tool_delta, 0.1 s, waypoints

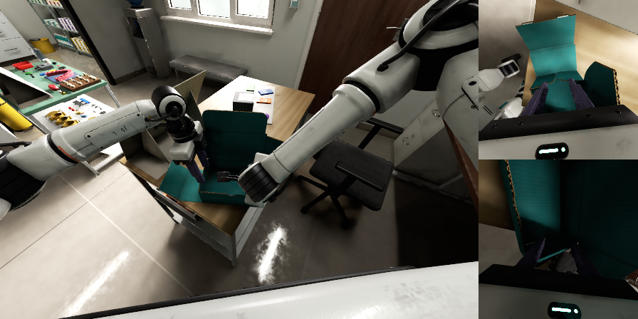R 74 461 310, 15 80 58, 23 -60 77, 69. L -124 445 324, 12 99 0, 11 -2 99, 55. Base. Head -7 50. Camera 1333, 0 76 65, 100 0 0

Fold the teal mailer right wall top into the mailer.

R488487516506495502499 L502497509502501499501 B500500500 E500499
